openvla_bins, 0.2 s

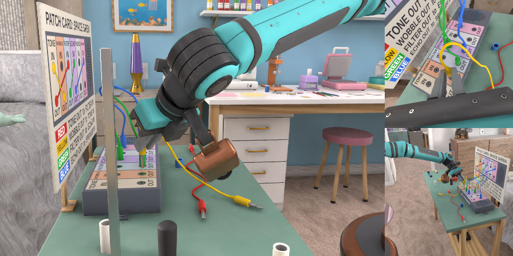R -93 30 650, -48 56 67, 74 -16 66, 12. Camera 300, 1 -97 -24

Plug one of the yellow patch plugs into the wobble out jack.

128 128 128 128 128 128 0
